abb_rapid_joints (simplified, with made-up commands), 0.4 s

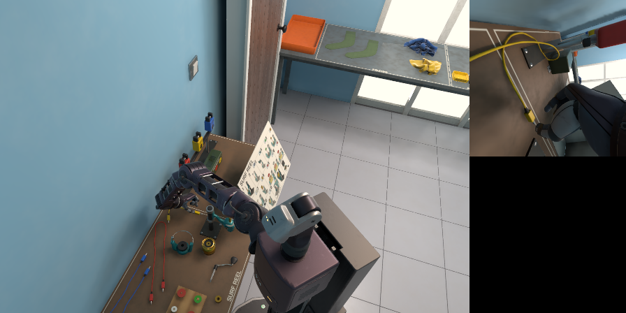R joints 55 76 -123 62 97 -71 113, 116 -564 47, -37 39 -84, -73 -68 0, 14, tips 13 21 104, 13 58 105, 5 37 63, -8 34 55, -18 33 50. Torso joints 782. Base. Camera 389 273 1373, -33 -58 -74, -88 48 2
MoveAbsJ [54.6,76.1,-123.0,61.6,97.4,-71.3,112.8], v10, fine, tool0;
g_MoveTo 13.7;
Set_thumb [13.0,21.0,104.0];
Set_index [13.1,57.9,104.9];
Set_middle [5.2,36.8,62.6];
Set_ring [-8.0,34.1,55.4];
Set_little [-17.6,32.8,49.9];
Set_torso [782.1];
Set_base [0.0,0.0,0.0];

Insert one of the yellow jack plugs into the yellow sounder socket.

MoveAbsJ [48.4,70.5,-122.4,54.1,102.0,-67.5,110.4], v80, fine, tool0;
g_MoveTo 13.9;
Set_thumb [13.1,20.8,104.1];
Set_index [13.1,58.0,104.9];
Set_middle [5.2,36.9,62.7];
Set_ring [-8.0,34.1,54.8];
Set_little [-17.4,32.7,49.9];
